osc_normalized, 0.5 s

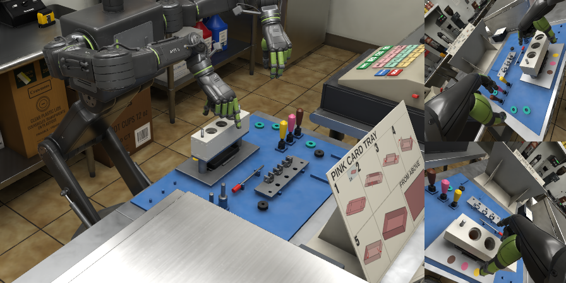R 433 4 161, -1 -2 -100, 100 0 -1, 72, tips 15 -12 123, 15 106 124, 6 44 75, -10 40 66, -21 39 59. L 433 259 220, 0 -1 -100, -82 58 0, 55, tips 15 -12 125, 24 -82 125, 6 -82 125, -10 -40 66, -21 -39 60. Base. Camera 1179 -1021 908, -51 67 -55, 79 61 0

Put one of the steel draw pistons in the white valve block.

[0.163, -0.210, 0.235, 0.007, 0.007, 0.086, 0.26, -0.005, 0.173, 0.013, -0.005, -0.142, 0.013, 0.000, 0.000, 0.000, 0.000, 0.000, 0.000, 0.000, 0.000, 0.000, 0.000, 0.000, 0.000, 0.000, 0.000, 0.000, -0.15, 0.000, 0.000, 0.000, 0.000, 0.000, 0.000, 0.000, 0.000, 0.000, 0.000, 0.000, 0.000, 0.000, 0.000, 0.000, 0.000, 0.000, 0.000]
